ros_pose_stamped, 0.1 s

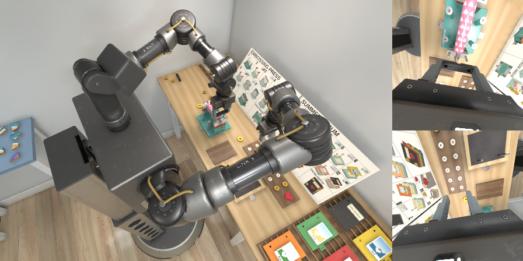R 571 -159 211, 0 0 -100, -99 12 0, 40. L 501 81 188, 0 0 -100, 99 -11 0, 69. Base. Camera 67 -413 1027, 27 47 -84, 84 -54 -4
right_pose: {position: {x: 0.5705, y: -0.1587, z: 0.2105}, orientation: {x: 0.664, y: -0.748, z: -0.001, w: 0.001}}
right_gripper: {position: 0.0397}
left_pose: {position: {x: 0.5007, y: 0.0814, z: 0.1875}, orientation: {x: -0.747, y: -0.665, z: 0.001, w: 0.002}}
left_gripper: {position: 0.0687}
base: {forward: 0.0000, left: 0.0000, turn_left: 0.000}

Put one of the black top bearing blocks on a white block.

right_pose: {position: {x: 0.5700, y: -0.1584, z: 0.2109}, orientation: {x: 0.664, y: -0.748, z: -0.001, w: 0.001}}
left_pose: {position: {x: 0.5007, y: 0.0824, z: 0.1804}, orientation: {x: -0.746, y: -0.665, z: 0.000, w: 0.000}}
left_gripper: {position: 0.0587}
